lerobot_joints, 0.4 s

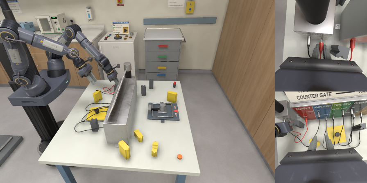R joints -9 22 5 110 -51 36 50, 512 -164 1025, 46 -2 -89, -3 -100 0, 28. L joints -29 63 -21 80 -21 21 34, 634 42 873, 44 -2 -90, -3 -100 0, 13. Torso joints 544. Base. Camera 894 -1081 1574, -8 82 -57, 100 7 -4
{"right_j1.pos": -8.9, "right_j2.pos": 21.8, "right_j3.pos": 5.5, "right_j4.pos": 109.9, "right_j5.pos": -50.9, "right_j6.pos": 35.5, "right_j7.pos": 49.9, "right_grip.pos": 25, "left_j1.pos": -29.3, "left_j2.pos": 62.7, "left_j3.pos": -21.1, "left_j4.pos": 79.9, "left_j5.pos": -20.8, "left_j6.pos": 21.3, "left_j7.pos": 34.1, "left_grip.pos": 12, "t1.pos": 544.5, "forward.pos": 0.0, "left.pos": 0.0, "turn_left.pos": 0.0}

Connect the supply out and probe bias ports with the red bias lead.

{"right_j1.pos": -8.9, "right_j2.pos": 21.8, "right_j3.pos": 5.5, "right_j4.pos": 109.8, "right_j5.pos": -50.9, "right_j6.pos": 35.5, "right_j7.pos": 49.8, "right_grip.pos": 25, "left_j1.pos": -28.7, "left_j2.pos": 63.1, "left_j3.pos": -20.7, "left_j4.pos": 78.3, "left_j5.pos": -20.8, "left_j6.pos": 21.6, "left_j7.pos": 33.6, "left_grip.pos": 0, "t1.pos": 544.5, "forward.pos": 0.0, "left.pos": 0.0, "turn_left.pos": 0.0}
